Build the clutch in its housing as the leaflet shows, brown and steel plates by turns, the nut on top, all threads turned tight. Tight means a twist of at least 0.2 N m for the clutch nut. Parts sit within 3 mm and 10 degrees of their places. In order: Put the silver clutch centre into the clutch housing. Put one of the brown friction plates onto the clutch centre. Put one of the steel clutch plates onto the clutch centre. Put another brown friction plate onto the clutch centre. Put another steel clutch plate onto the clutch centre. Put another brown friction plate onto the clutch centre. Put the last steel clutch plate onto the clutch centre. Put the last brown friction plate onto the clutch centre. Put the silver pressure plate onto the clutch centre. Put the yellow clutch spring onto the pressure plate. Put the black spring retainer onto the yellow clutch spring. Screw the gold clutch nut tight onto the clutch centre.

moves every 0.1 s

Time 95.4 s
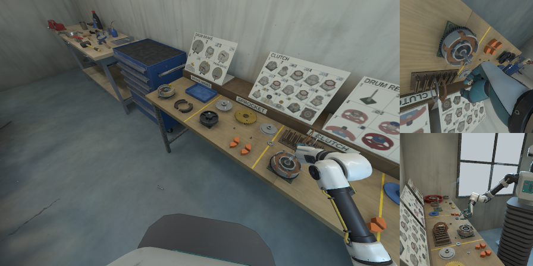C549 R615630341558534574428564527005t515533624i516562626m507543574r490541565l478539559e594613225

R520502522508515528500
R520510516509514527500
R519515512509514526500
R520516511510514527500
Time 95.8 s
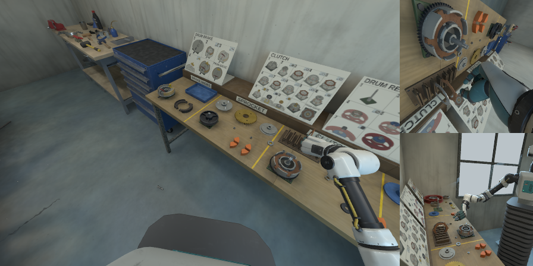C549 R624634349556549567418528549005t515533624i516561626m507543574r490541565l478539559e597611230

R519514510511514526500
R520511509512514524500
R518510509510512519500
R516509509507509513500
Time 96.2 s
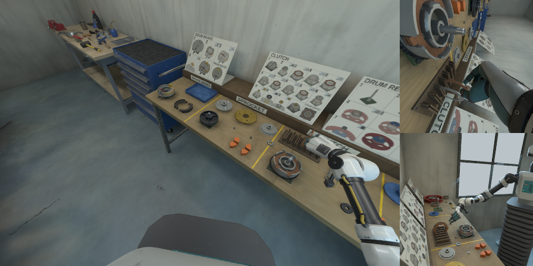C549 R632640353551557564425492566005t515533624i516561626m507543574r490541565l478539559e597610233

R511507509504505507500
R506505506502502503500
R501501503
hold
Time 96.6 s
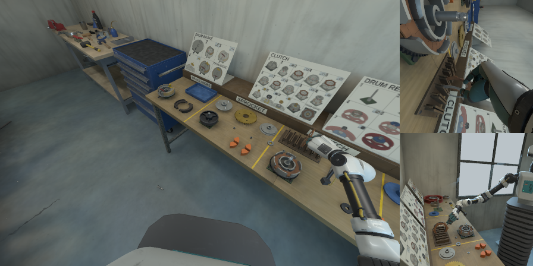C549 R636643355550558564429484569005t515533624i516561626m507543574r490541565l478539559e596610236

hold
hold
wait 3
R499498498
hold
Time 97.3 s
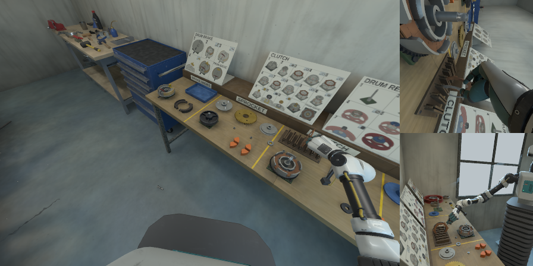C549 R636643355550558564429485569005t515533624i516561626m507543574r490541565l478539559e596610236

hold
hold
R503502503501500500500t500504500i501495500
R506506506501500501500
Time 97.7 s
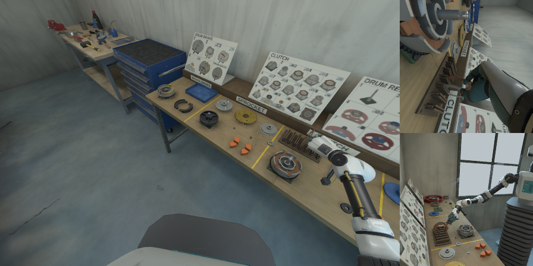C549 R637644356550558565429484569002t515535624i516559626m507543574r490541565l478539559e596610237

R507507507i501494500
R506505506501500501500t499503500i500495500
R503502503t499503501i500495500
Rt500503500i500495499
